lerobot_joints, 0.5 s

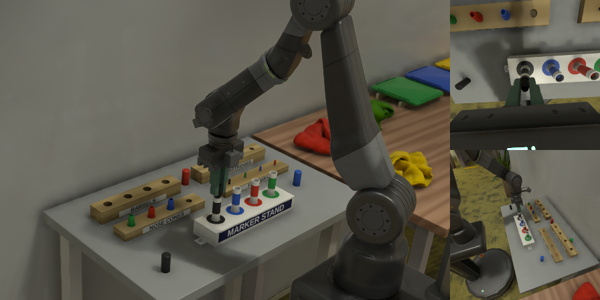R joints -16 32 103 0 45 15, 468 48 128, 0 0 -100, 1 -100 0, 15. Torso joints 492. Base. Camera -517 1135 960, 60 -67 -44, -72 -69 8
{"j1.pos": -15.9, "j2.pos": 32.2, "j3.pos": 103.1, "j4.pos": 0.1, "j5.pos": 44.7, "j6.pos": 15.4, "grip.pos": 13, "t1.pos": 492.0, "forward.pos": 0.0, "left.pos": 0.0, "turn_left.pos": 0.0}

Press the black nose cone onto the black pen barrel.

{"j1.pos": -15.8, "j2.pos": 34.5, "j3.pos": 103.7, "j4.pos": 0.1, "j5.pos": 41.8, "j6.pos": 15.3, "grip.pos": 8, "t1.pos": 491.5, "forward.pos": -0.1, "left.pos": 0.2, "turn_left.pos": 0.0}
